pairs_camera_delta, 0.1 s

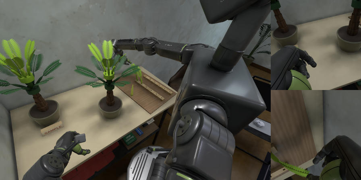R -55 -230 1121, 81 35 47, -55 15 82, 12, tips 15 28 125, 15 66 126, 6 44 74, -10 40 66, -22 39 59. L -214 221 535, 31 46 83, 63 56 -54, 40, tips 15 -9 124, 15 -85 125, 7 -43 74, -10 -40 66, -21 -39 59. Base. Camera 745, 9 -75 -66

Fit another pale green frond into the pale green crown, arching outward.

R: position x=+1 y=+0 z=-1 grip=+1 thumb thumb_x=+0 thumb_y=+0 thumb_z=+0 index index_x=+0 index_y=+0 index_z=+0 middle middle_x=+0 middle_y=+0 middle_z=+0 ring ring_x=+0 ring_y=+0 ring_z=+0 little little_x=+0 little_y=+0 little_z=+0 | L: position x=+0 y=+0 z=+0 rotation rx=+0.0 ry=+0.0 rz=+0.0 grip=+1 thumb thumb_x=+0 thumb_y=+1 thumb_z=+0 index index_x=+0 index_y=+0 index_z=+0 middle middle_x=+0 middle_y=+0 middle_z=+0 ring ring_x=+0 ring_y=+0 ring_z=+0 little little_x=+0 little_y=+0 little_z=+0 | base forward=+0 left=+0 turn_left=+0.0
